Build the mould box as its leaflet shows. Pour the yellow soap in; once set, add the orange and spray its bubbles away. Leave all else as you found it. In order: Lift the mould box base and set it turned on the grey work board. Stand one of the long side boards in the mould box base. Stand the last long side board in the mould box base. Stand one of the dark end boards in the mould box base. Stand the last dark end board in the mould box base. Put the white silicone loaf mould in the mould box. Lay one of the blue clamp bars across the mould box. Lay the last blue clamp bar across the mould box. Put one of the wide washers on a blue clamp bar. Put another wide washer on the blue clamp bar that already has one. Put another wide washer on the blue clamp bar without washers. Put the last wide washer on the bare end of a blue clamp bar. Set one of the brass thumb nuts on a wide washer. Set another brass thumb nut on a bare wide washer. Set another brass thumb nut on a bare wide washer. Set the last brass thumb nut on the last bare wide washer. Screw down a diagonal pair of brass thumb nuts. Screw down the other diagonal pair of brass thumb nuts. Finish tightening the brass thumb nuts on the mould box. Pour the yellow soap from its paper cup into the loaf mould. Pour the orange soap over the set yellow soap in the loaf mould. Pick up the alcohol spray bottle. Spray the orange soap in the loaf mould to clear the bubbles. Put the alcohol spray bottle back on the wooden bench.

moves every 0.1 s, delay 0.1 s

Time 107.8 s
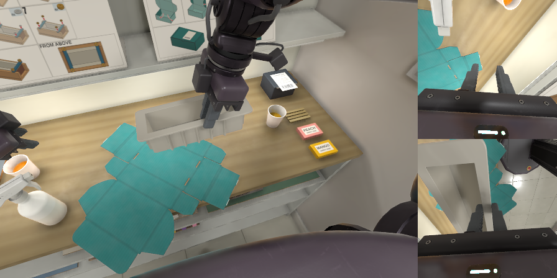C554 R499582322476597494527501404016e589517309 L388605327486587547431457558032e371543225 E484554

B500512500
B500515500
R498498498 B500519500
B500523500
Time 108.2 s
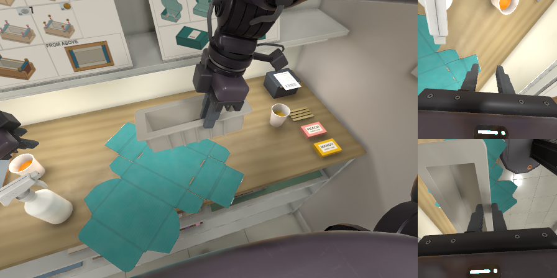C554 R499583321475597494527501404016e590518309 L388605327486587547431457558032e371543225 E484554

B500526500
B500529500
B500532501
B500536501
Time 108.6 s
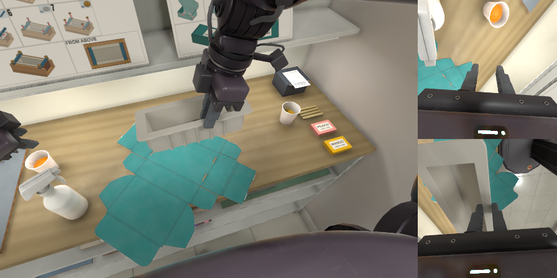C554 R499583321475597494527501404016e591518309 L388605327486587547431457558032e372543226 E484554

B501539500
B501542500
B500545500
B500548500
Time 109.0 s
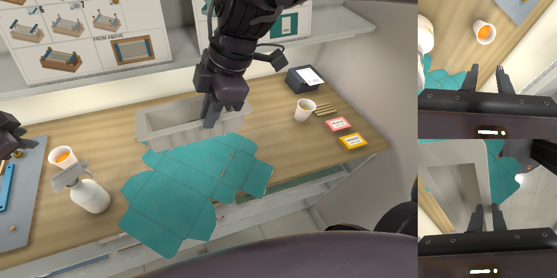C554 R499583322475597494527501404016e592518309 L388605327486587547431457558032e373543226 E484554

R500498498 B500550500
B500552501
B500555501
B500557501
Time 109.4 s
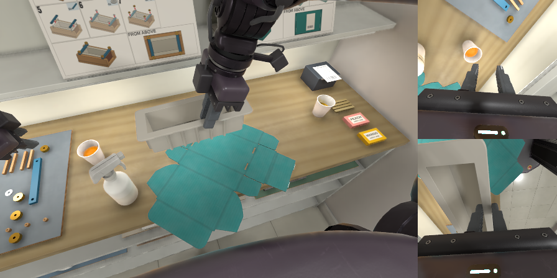C554 R499583322475597494527501404016e592518309 L388605327486587547431457558032e373543226 E484554

B500558500
B501560500
B501561500
B500562501
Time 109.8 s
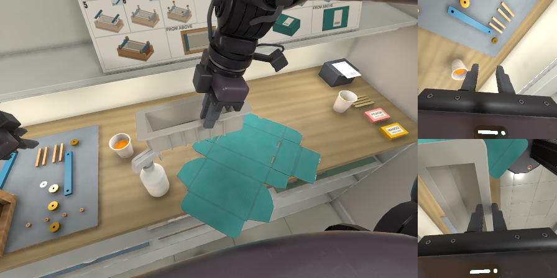C554 R499583322475597494527501404016e593518309 L388605327486587548431457558032e374543226 E484554

B500564501
B500564500
B500565500
B500565501
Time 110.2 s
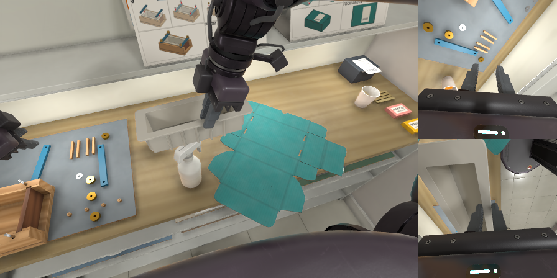C554 R499583322475597494527501404016e593518310 L388605327486587547431457558032e374543226 E484554

B500565501
B500565500
B501564500
B501564501
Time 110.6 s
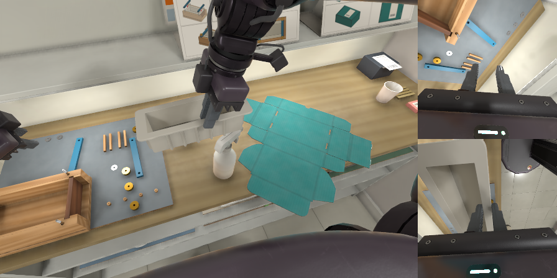C554 R499583322475597494527501404016e593518310 L388605327486587548431457558032e374543226 E484554

B500563501
B500562500
B500560500
B500559501
